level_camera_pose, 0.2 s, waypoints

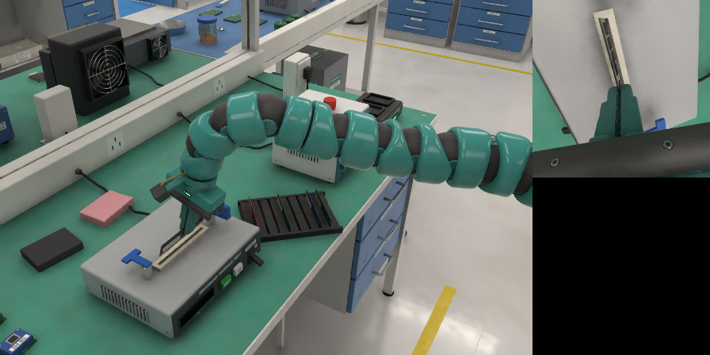R -152 655 826, -23 96 14, -81 -27 52, 3. Camera 797, 0 55 84, 100 -1 0
R462664456477596514419473552003

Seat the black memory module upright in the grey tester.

R461667457476596514419473552000
